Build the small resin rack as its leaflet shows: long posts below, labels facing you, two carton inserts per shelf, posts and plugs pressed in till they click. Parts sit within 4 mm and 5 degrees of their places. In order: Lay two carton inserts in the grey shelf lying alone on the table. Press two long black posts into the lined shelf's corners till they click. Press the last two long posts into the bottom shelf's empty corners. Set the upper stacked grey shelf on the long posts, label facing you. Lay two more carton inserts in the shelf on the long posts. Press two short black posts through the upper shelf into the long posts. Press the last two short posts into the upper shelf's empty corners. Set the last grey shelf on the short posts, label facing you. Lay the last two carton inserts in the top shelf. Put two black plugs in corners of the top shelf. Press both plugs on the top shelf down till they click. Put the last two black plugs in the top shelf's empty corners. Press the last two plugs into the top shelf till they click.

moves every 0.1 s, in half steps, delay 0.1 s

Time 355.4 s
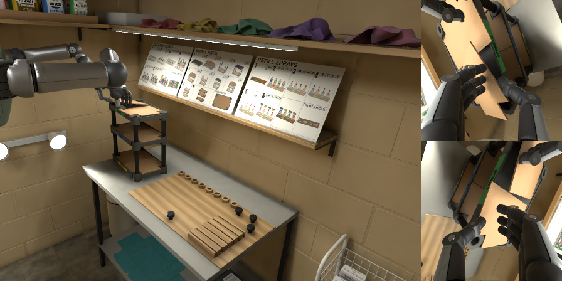C521 R394598624514581556520442579020t500480645i523518646m500518646r477518647e415540516 L370597653558581505420559490020t500520645i523482647m500482646r477482646e257546628

hold
L499496497501494489500
L497498496502488479500
L493498496502486474500
L492496498501486471500
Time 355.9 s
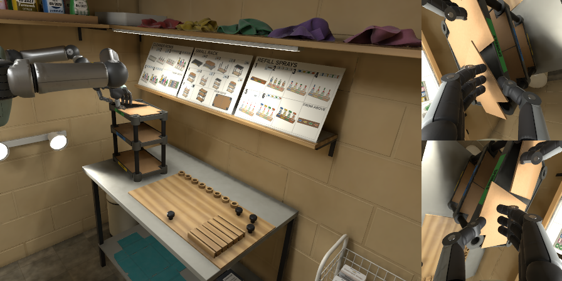C521 R394598624514581556520442579020t500480645i523518646m500518646r477518647e415539516 L370597653564576508425565487020t500520645i523482646m500482646r477482646e252549627

L495496497501486471500
L497498496502486474500
L497500496502484474500
L496498496500484473500
